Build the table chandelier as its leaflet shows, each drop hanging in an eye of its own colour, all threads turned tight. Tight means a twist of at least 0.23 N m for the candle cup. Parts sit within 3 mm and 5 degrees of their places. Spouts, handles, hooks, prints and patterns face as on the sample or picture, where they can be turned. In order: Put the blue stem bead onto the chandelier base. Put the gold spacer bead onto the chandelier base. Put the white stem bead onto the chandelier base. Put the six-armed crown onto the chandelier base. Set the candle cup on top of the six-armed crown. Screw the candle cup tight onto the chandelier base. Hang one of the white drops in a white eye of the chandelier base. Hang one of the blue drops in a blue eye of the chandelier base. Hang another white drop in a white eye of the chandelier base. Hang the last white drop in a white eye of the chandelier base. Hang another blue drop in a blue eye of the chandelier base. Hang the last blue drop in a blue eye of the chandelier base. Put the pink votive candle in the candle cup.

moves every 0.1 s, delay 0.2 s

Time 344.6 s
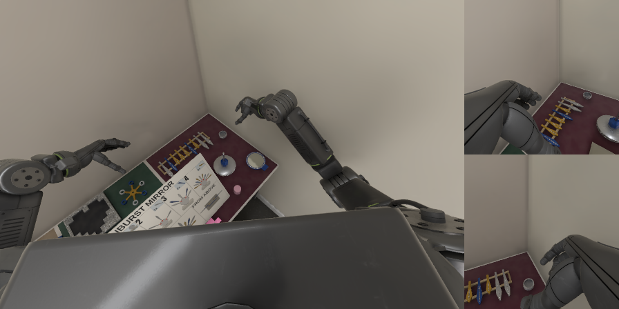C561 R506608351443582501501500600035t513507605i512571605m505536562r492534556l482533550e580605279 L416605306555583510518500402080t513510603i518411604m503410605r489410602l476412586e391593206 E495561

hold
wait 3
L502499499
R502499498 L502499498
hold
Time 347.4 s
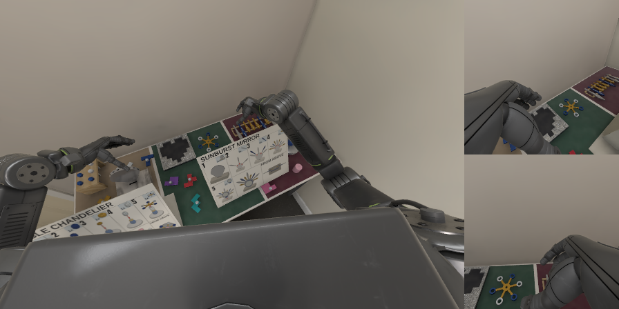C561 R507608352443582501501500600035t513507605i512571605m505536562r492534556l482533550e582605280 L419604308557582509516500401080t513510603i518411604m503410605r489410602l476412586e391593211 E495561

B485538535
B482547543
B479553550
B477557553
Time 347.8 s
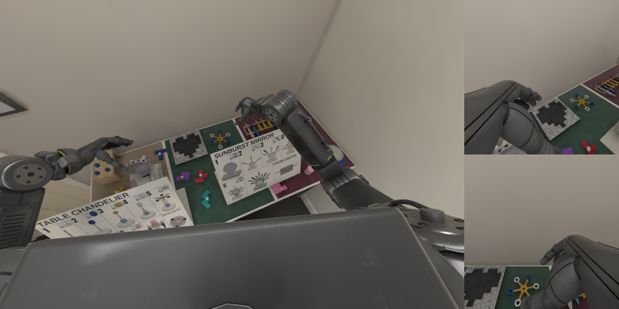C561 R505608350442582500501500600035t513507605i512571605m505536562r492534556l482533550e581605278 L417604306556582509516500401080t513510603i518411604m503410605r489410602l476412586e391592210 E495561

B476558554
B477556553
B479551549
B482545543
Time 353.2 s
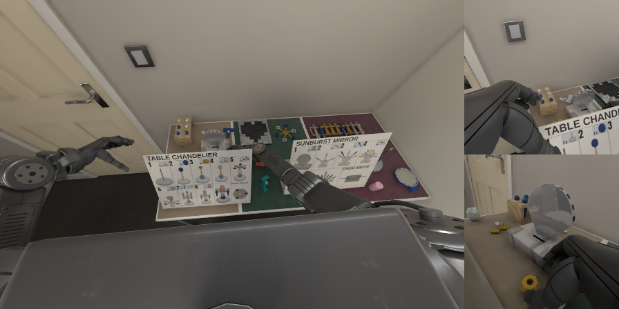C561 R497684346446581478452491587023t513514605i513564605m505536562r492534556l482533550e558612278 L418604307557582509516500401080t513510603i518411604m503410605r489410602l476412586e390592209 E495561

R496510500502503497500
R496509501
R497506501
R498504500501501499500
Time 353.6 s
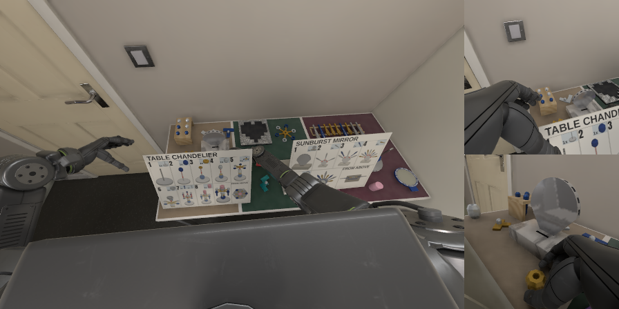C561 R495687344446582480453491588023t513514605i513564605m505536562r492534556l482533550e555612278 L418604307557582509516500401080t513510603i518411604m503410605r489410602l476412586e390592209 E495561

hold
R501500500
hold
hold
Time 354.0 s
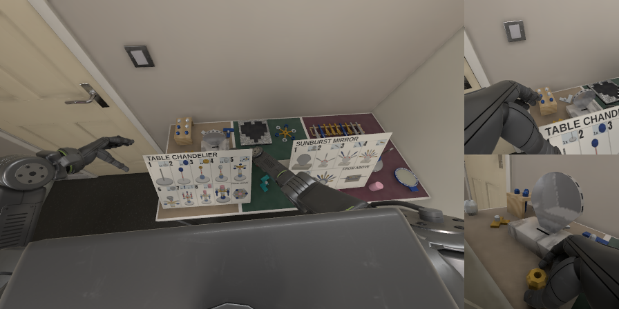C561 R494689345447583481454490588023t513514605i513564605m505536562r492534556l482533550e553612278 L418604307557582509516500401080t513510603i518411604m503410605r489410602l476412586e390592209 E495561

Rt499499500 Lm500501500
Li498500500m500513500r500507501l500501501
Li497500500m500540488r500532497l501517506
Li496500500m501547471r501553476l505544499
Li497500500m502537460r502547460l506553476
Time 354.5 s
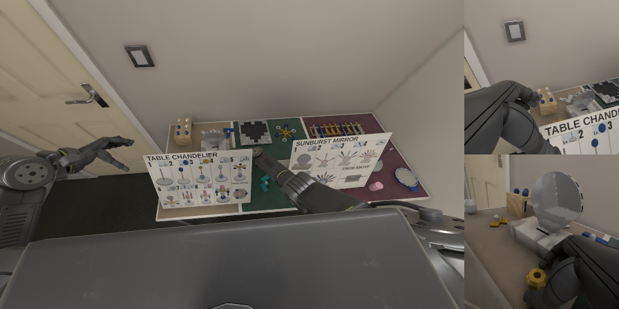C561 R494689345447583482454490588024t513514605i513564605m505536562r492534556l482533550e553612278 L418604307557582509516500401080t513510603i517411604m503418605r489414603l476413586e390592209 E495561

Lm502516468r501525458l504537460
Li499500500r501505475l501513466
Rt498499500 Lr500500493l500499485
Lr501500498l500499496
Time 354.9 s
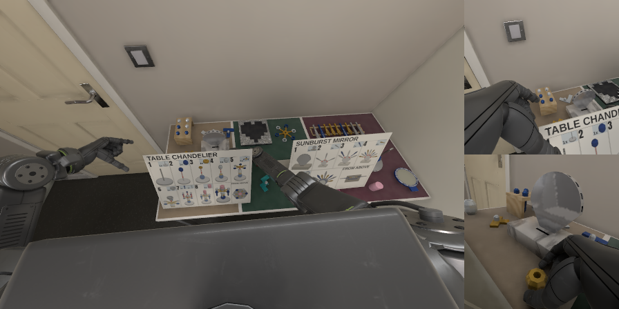C561 R495689345447583482454490588024t513514605i513564605m505536562r492534556l482533550e553612278 L418604307557582509516500401061t513510603i513411604m505462568r491467566l482467568e390592209 E495561

Rt499505500i500495500 Lt500495501i500506501r500500498l501500498
Lt500489501i500511501
Ri500495500 Lt500488501i500511501
Rt500505500i500495500 Lt500487500i500512500l500500499
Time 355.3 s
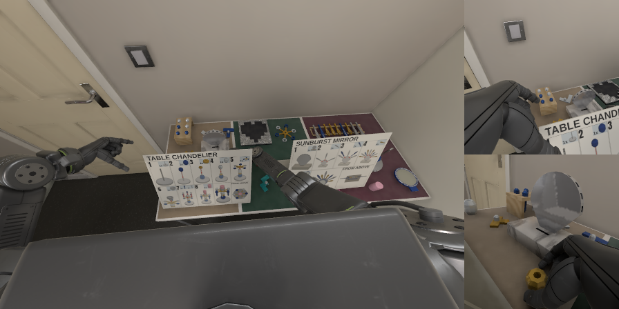C561 R495689345447583482454490588022t513515605i513562605m505536562r492534556l482533550e553612278 L418604307557582509516500401056t513508604i513415605m505463563r492466557l482467551e390592209 E495561

Rt500505500i500495500 Lt500494500i500506500
Rt500502500i500497500 Lt500495500i500505500
Rt500505499i501495499r500500499 Lt500495500i500504500
Rt500510497i501491497m500500498r500500498l500500498 Lt500491500i500508500m500500498r500500498l500500499
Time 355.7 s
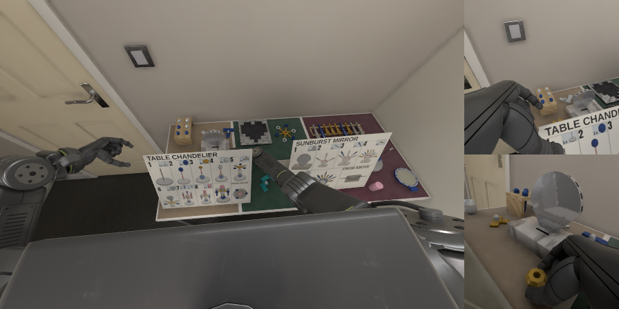C561 R495689345447583482454490588016t513519605i513558606m505536562r492534556l482533550e553612278 L418604307557582509516500401037t513495604i513428605m505463563r491466556l482467550e390592209 E495561

Rt501514496i502487496m500500497r500500497l501500498 Lt500501500i500501500m500501500r500500499l501500500
Rt500509498i501492498 Lt500501500l500500501
R502496500t500506499i500494499m500500497r500500498l501500498 L499502501m500500501r500500501l500500501
R504490501i500494499m500500497r500500498l500500498 L496506505
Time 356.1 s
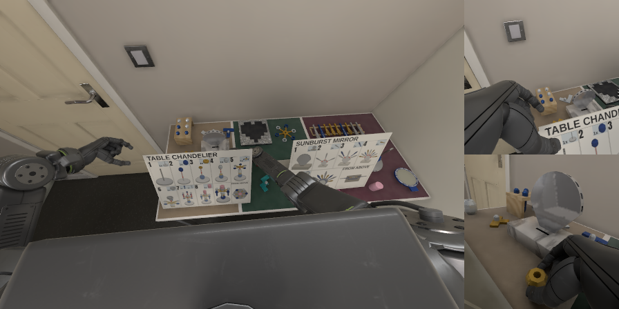C561 R495689345447583482454490588014t513520604i513557605m505536560r492534553l482533548e553612278 L418604307557582509516500401030t513490605i513432605m505464562r491467555l482467550e390592209 E495561

R506483503500499499500r500500498l500500498 L489515509
R507478507501499498500m500500498r500500498l500500498 L479527513
R507473511501498498500e524494507 L471539515
R506470515502497497500t501508498i501492498m500501498r499501498l500501499e523490512 L466549517
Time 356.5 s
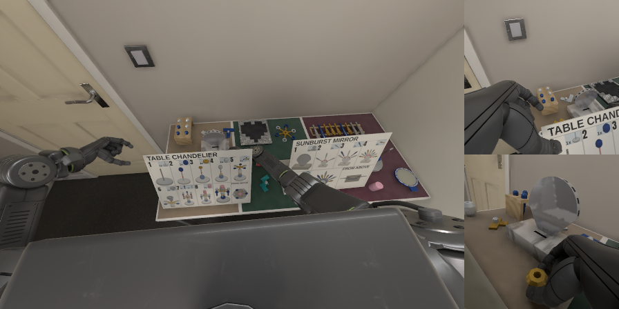C561 R495686346447583482454490588015t513520604i512558605m506536557r492533551l482533546e555612278 L416607309557582509516500401032t513492605i513430605m505463563r491467556l482467550e390593210 E495561

R506466518503497495500t501509498i502491498l500501499e522487515 L467556519
R506462521504497493500t501511497i502489497m500500498l500501499 L471560522
R507456523505498492500t501512497i502488497m500501498r500501498l500501498 L476562524500499501500
R508450524506499491500t501514497i501486496 L481564527
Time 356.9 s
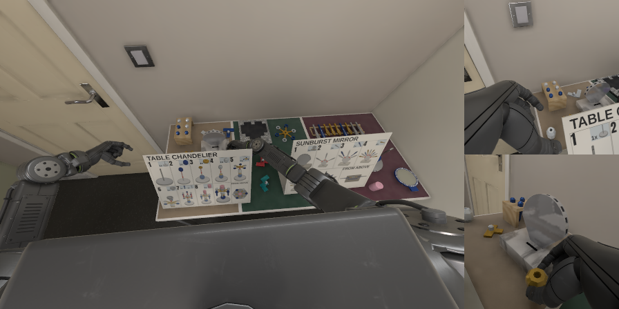C561 R497677351452586482451490587015t513520604i513558605m506537555r491534549l482534545e563610280 L406622315557581509516500401032t513492605i513430605m505463563r491467556l482467550e391595213 E495561

R508443521506503491500 L487564530
R507437514504509493500i502486496r500501499 L494564532
R505433504502514496500 L500563534
R503431493500518501500 L506562535
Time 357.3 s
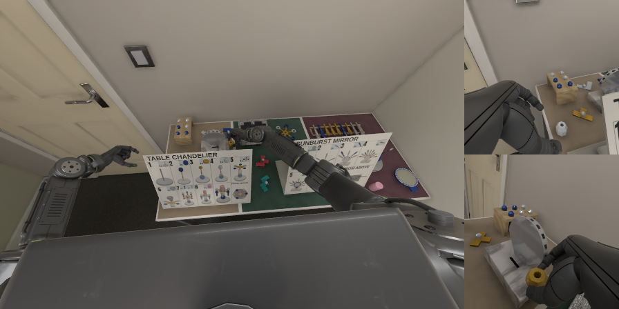C561 R500662358460591487450490586015t513520604i512557605m506538553r492535548l482535543e570605285 L400642323557581509516499401032t513492605i513430605m505463563r491467556l482467550e394600222 E495561

R501431483498519505500 L512559535
R499433476497518508500 L517556534
R498434471497515510500 L519548529
R498435469497512510500 L519537522
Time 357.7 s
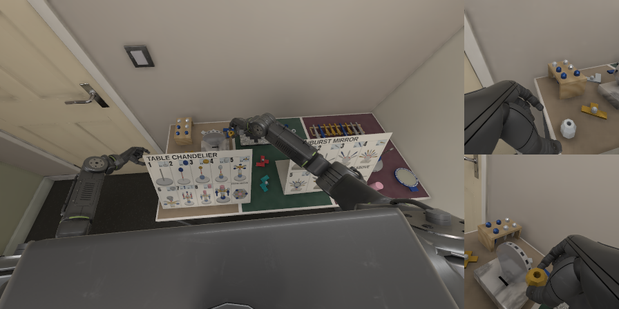C561 R500641356459591495466490594015t513520604i513557605m506538553r492536547l482535543e577604282 L401661334557581509516500401032t513492605i513430605m505463563r491467556l482467550e401607237 E495561

R497437468498509510500 L515525514
R497440469498507509500 L510513507
R497448473498504508500
R498459478498502506500
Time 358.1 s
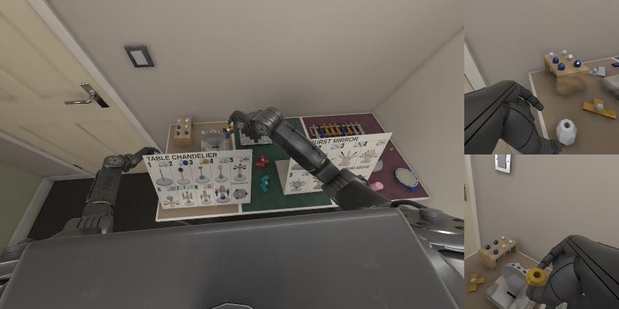C561 R499621348449586499480490597015t513520604i513557605m506538553r492536547l482535543e581606277 L406673341557582509516500401032t513492605i513430605m505463563r491467556l482467550e408609249 E495561

R498472485498501504500
R499484491
hold
Rt501512497i501488497r500501500
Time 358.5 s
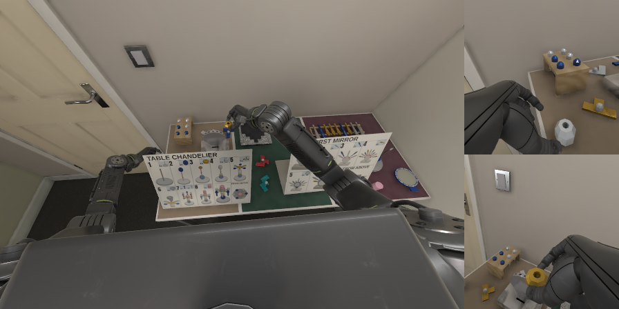C561 R498608342444583499484490598015t513520604i513557605m506538553r492536547l482535543e582606277 L407674342557582509517500401032t513492605i513430605m505463563r491467556l482467550e409610251 E495561

Rt501507498i500493498
Rt501506499i500494499
Rm500499501r500500501l500500501
hold
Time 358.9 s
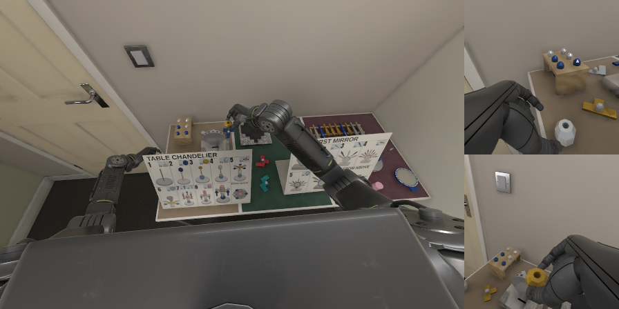C561 R498607341444583499484490598016t513520604i512557605m506538553r492536547l482535543e582605277 L407674342557582509517500401032t513492605i513430605m505463563r491467556l482467550e409610251 E495561

R501500499r500499501
L500499499
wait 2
L504505500
L508510501
L513516502500501500500
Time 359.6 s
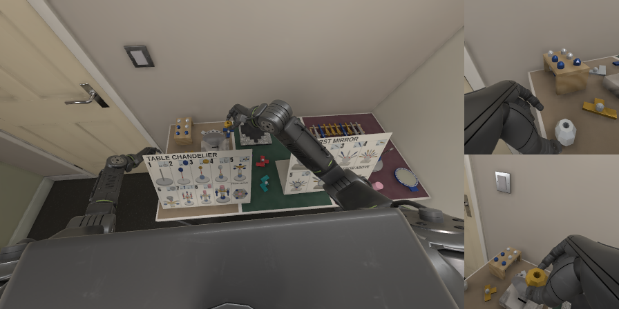C561 R498607341444583499484491598015t513520604i512558605m506537554r492535548l482535544e582605277 L407674342557582509517500401032t513492605i513430605m505463563r491467556l482467550e409610251 E495561

L515518502501502500500
L515518502
L514517502
L512516502500501500500
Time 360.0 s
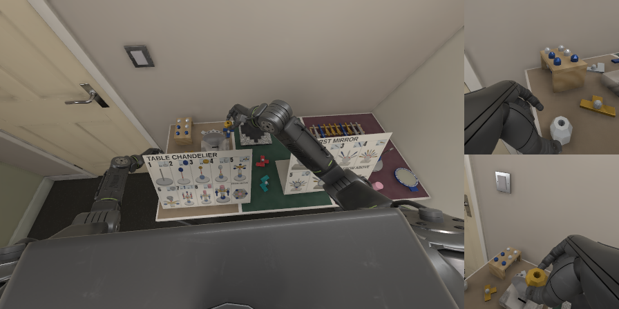C561 R498607341444583499484491598015t513520604i512558605m506537554r492535548l482535544e582605277 L410678342557582509516500401032t513492605i513430605m505463563r491467556l482467550e412610254 E495561

L510514501
L508509500
hold
hold
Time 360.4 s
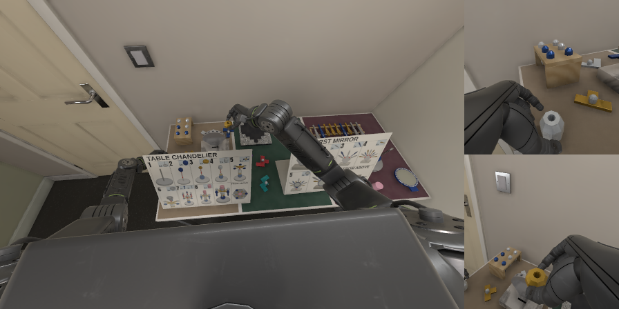C561 R498607341444583499484491598015t513520604i512558605m506537554r492535548l482535544e582605277 L413683343557582509515500401032t513492605i513430605m505463563r491467556l482467550e415610258 E495561

hold
hold
Lt500495500i500505500
Rt499506499m500500501
Lt500495500i500505500
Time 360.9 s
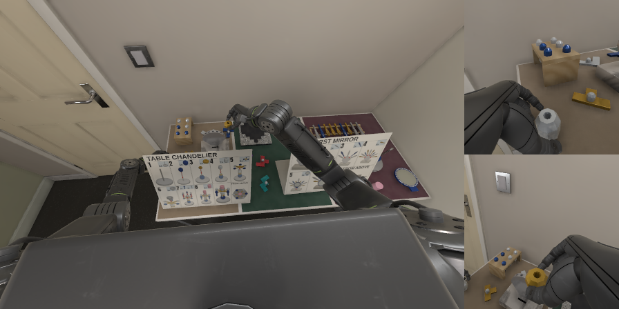C561 R498607341444583499484491598015t513520604i512558605m506537554r492535548l482535544e582605277 L414685343557582508514500401032t513492605i513430605m505463563r491467556l482467550e416610259 E495561

Lt500496500i500505500
Lt500496500i500505500
Lt500496500i500505500
Lt500496500i500505500
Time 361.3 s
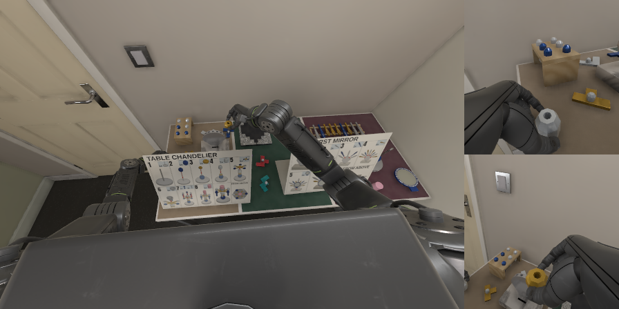C561 R498607341444583499484491598015t512519604i512558605m506537555r492535548l482535544e582605277 L414685343557582508514500401024t513487605i513436605m505463563r491467556l482467550e416610259 E495561

Lt500496500i500505500
Lt500498500i500502500
Lt500492498i500507498m500500498r500500499l500500499
Lt500486497i501512497m500500497r500500497l501500498
Lt501485496i502514496
L499495501t501484496i502515496m500500497l501500498
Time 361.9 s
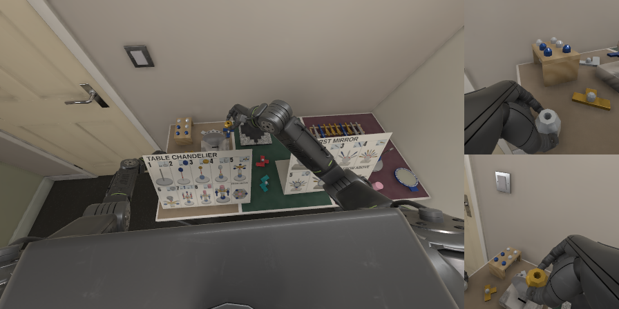C561 R498607341444583499484491598016t512519604i512558605m506537555r492535548l482535544e582605277 L414685343557582508514500401018t513483604i513441605m505463562r492467555l482467550e416610259 E495561

Rt501506499 L497488504m500500497r500500498l501500498
L490477505500501500500r500500498
L481464503500502500500m500500497r500500498l500500498
L475451499499504500500
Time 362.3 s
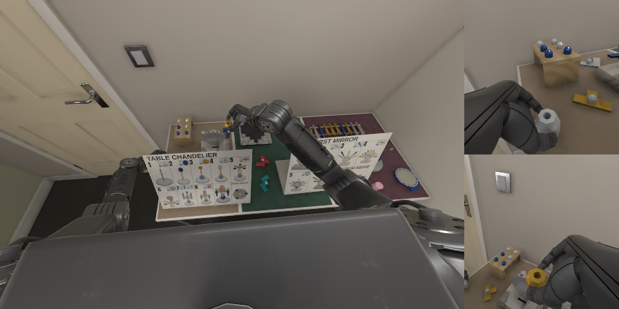C561 R498607341444583499484491598016t512519604i512558605m506537555r492535548l482535544e582605277 L414683344557582508514500401017t513482604i513441605m506463558r492467552l483467547e416610259 E495561

L475440493499505500500m500500497r500500498l500500498
L481433490498506500500
L488429488498506500500
L496426489498506500500m500499498r500499498l500499498
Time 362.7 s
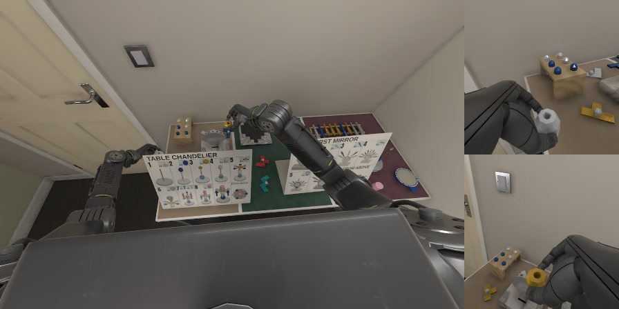C561 R498607341444583499484491598016t512519604i512558605m506537555r492535548l482535544e582605277 L408671344557582506511500401017t513482604i513441605m506463555r492467551l482467546e409608254 E495561

L502425490499507499500
L508425490499508499500
L512426491500508499500
L516426492501508499500
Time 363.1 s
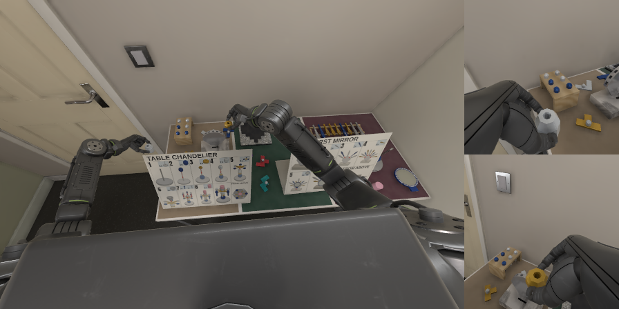C561 R498607341444583499484491598016t512519604i512558605m506537555r492535548l482535544e582605277 L405646341557582501504498400017t512482604i513441605m506462553r492466548l482466543e399604246 E495561

L520427493502507499500t501485497r500499499l500499499
L524429494502507500500e478477501
L527433495502506499500e477473503
L527443496501506499500
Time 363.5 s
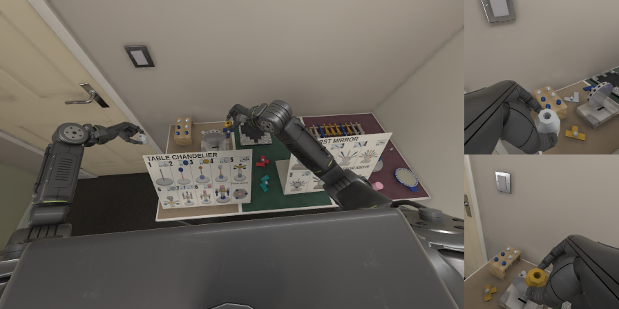C561 R498607341444583499484491598016t512519604i512558605m506537555r492535548l482535544e582605277 L409624339557582497496499400017t512482604i513441605m506462552r492466547l482466543e393598244 E495561

L524456497r499499500e486480507
L518470498501503499500e491485506
L512482499
L506491499
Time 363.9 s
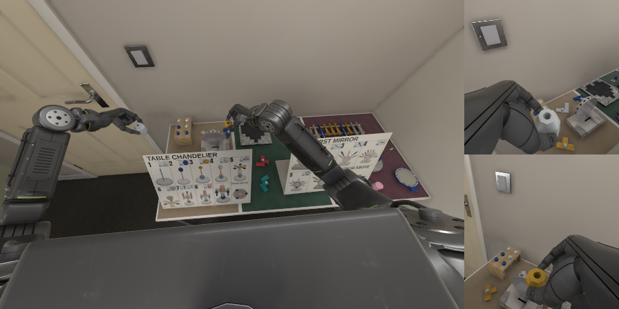C561 R498607341444583499484491598016t512519604i512558605m506537555r492535548l482535544e582605277 L417607338557582495491500400017t512482604i513441605m506462552r492465547l482465542e386591244 E495561

hold
hold
hold
B501496496
B504486485
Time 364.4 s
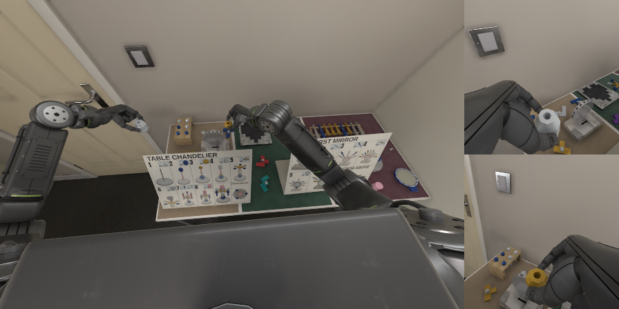C561 R498607341444583499484491598016t512519604i512558605m506537555r492535548l482535544e582606277 L419605338557582494490500401017t512482604i513441605m506462552r491464547l482465542e385589245 E495561

B507471469
B510457454
B513447444
B514443439
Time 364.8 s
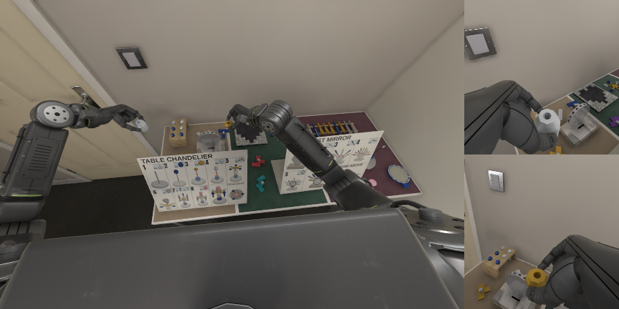C561 R499607341444583499484490598016t512519604i512558605m506537555r492535548l482535544e586605278 L420605338558581495490501401017t512482604i512441605m506462552r491464547l482465542e389589247 E495561

B513444440
L497499495500500500500 B511450447
B509461458
L495499495 B506475473
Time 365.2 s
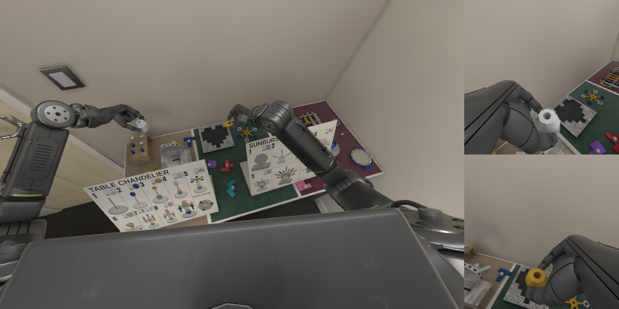C561 R498608341443582498484491598016t512519604i512558605m506537555r492535548l482535544e581605275 L419605337557582494490500401017t512482604i512441605m506462552r491464547l482465542e384589243 E495561

B503489487
B505491489
B512482477
B520468462
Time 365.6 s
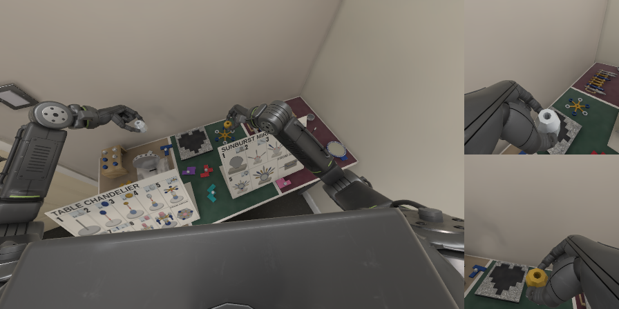C561 R496607340443582499484490598016t512519604i512558605m506537555r492535548l482535544e579606277 L417604337557582494490500401017t512482604i512441605m506462552r491464547l482465542e382589244 E495561

B526457449
Rt502507498i501493498 B529450442
Rt502506499 B530449441
Ri501494499 B528453445
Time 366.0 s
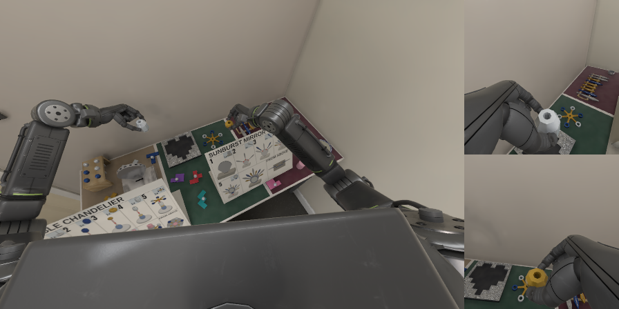C561 R500607342444583499484490598016t512519604i512558605m506537555r492535548l482535544e586605278 L421605339558582494490500401017t512482604i512441605m506462552r491464547l482465542e389589247 E495561

B523461454
Rt500507499 B516472466
B509485482
B506493490
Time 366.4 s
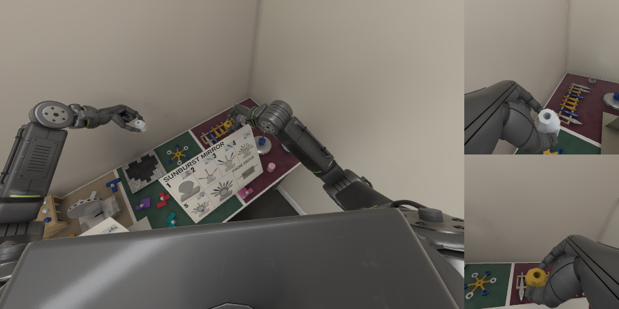C561 R497608340443582498484491598016t514519604i512557605m506537555r492535548l482535544e582605275 L418605337557582494490500401017t512482604i512441605m506462552r491464547l482465542e385589245 E495561

B512491484
B523481469
B534471455
B540464445
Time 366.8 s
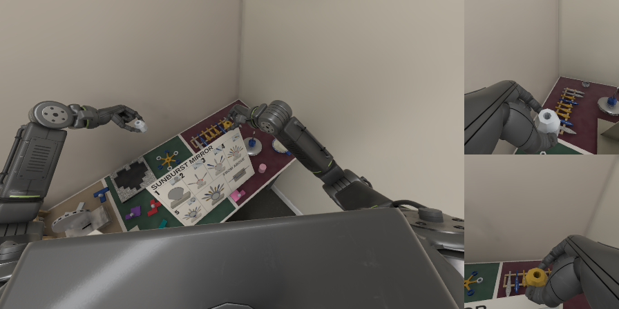C561 R497607341444583499484490598015t513520604i512558605m506537555r492535548l482535544e582606278 L418604337557582494490500401017t512482604i512441605m506462552r491464547l482465542e385589247 E495561

Rt500507499i502492498 B544460440
Rt499506499i501493498 B543461441
B538465448
Rt500507499 B530473459
